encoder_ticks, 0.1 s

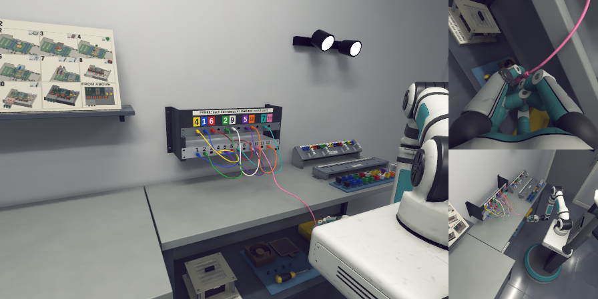R joints 53 67 122 -77 -72 85, 458 -143 779, 84 43 -34, 43 -90 -8, 6, tips 0 -9 148, -14 4 114, 4 8 146, -8 12 148, 21 7 89. Torso joints 703. Base. Camera -106 509 1308, 88 -40 -27, -41 -91 2
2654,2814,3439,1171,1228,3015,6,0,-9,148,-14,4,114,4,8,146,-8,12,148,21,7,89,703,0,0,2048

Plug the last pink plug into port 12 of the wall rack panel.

2652,2800,3448,1173,1243,3014,0,0,11,136,-19,6,107,-3,-4,137,0,0,140,20,6,93,703,0,0,2048
